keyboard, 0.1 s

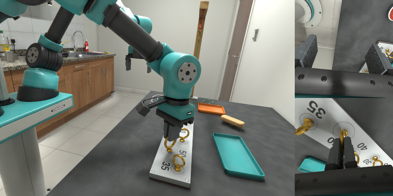R 87 254 423, 0 100 0, -62 0 79, 6. L -34 131 800, 0 100 0, 96 0 -27, 94. Camera 331, 2 33 95, 100 -6 0

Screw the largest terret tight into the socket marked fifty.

R> e2 z22
